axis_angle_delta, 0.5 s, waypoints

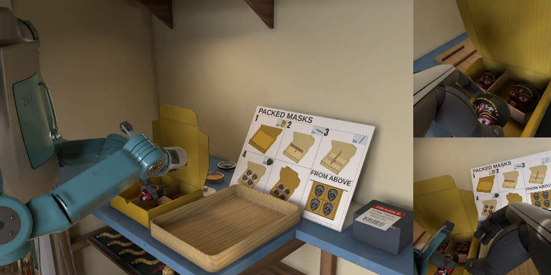R 404 -7 211, -31 75 -58, 92 38 0, 34, tips 15 22 124, 24 71 125, 6 71 125. L 376 153 82, 42 6 -91, 13 -99 -1, 38, tips 17 -13 125, 16 -87 126, 6 -45 63. Base. Camera 396 -957 571, 13 95 -29, 99 -14 -3

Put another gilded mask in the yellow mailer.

right position: -0.1 0.1 0.0; thumb: 0.0 0.1 0.0
left position: 0.0 0.0 -2.0; rotation: -0.92 0.08 -0.38 0.4; gripper: 2.3; thumb: 0.2 -2.3 -0.4; index: 0.1 2.3 -0.2; middle: 0.0 0.0 0.0
base: 0.0 0.0 0.0
